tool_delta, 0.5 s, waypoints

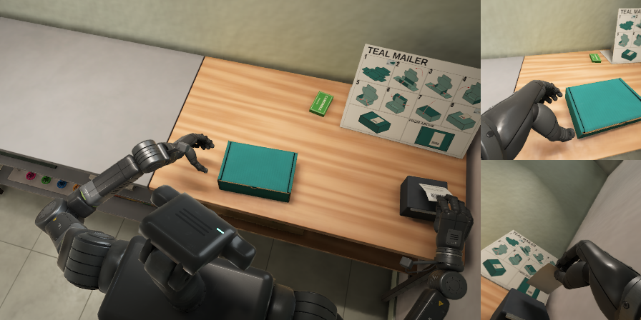R 511 1006 414, 20 41 89, 9 -91 40, 0, tips 15 40 123, 21 51 125, 4 52 125, -13 48 121, -27 49 110. L -143 1059 593, 56 82 -11, -14 -3 -99, 73, tips 15 -3 124, 21 -91 125, 4 -90 125, -13 -91 122, -27 -93 108. Base. Camera 1969, -3 88 48, 100 4 0

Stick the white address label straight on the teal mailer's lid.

R577502503500500500501t501511496i499494497m501496498r500500500l500500500 L512491509493488522472t500485500i500516500m500515500r500515500l500514501 B500500500
